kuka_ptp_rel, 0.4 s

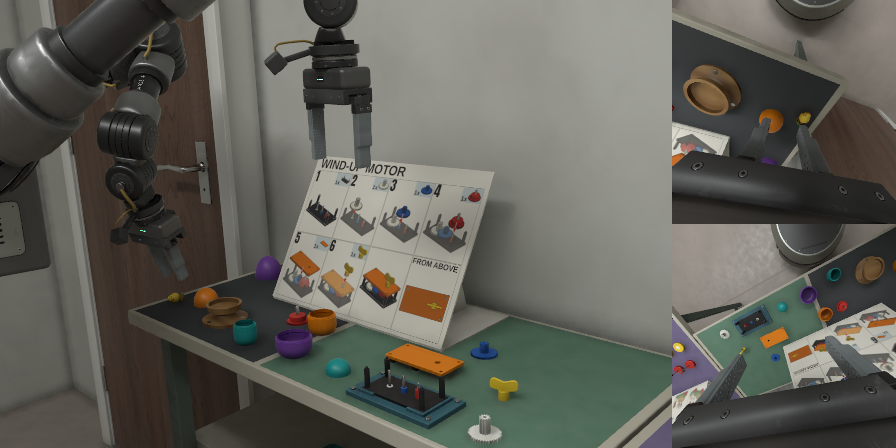R joints 133 34 -119 98 -84 34 147, 516 -304 1128, 0 0 -100, 0 100 0, 110. L joints 108 -1 -123 137 -70 -19 -116, 386 125 879, 30 10 -95, -34 94 -1, 38. Torso joints 705. Camera 1 -1177 1271, 49 84 -23, 86 -51 -6

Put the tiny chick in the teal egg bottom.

L: PTP_REL {A1 -0.16, A2 0.69, A3 -4.32, A4 4.99, A5 -1.04, A6 -6.32, A7 3.34}
